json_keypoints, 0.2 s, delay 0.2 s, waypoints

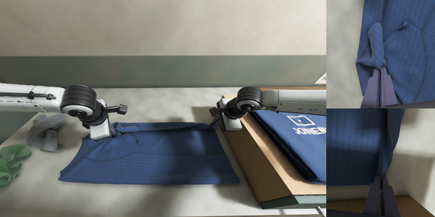R 502 -260 843, 34 0 -94, 94 0 34, 4. L 439 228 884, 33 12 -94, -88 -33 -35, 4. Base. Head 0 43. Camera 153 0 1291, 73 0 -68, 0 -100 0
{"right": {"points": [460.6, -259.9, 956.1, 490.6, -259.5, 839.3, 512.8, -259.6, 847.4]}, "left": {"points": [399.5, 213.7, 996.8, 428.3, 224.5, 880.2, 449.1, 232.3, 888.5]}, "base": [0.0, 0.0, 0.000], "head": [-0.001, 0.752]}

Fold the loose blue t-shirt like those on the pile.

{"right": {"points": [450.2, -259.6, 950.6, 484.8, -259.2, 835.2, 504.1, -259.2, 842.9]}, "left": {"points": [371.0, 209.3, 981.0, 402.1, 223.5, 865.5, 420.2, 232.8, 873.6]}, "head": [-0.003, 0.752]}
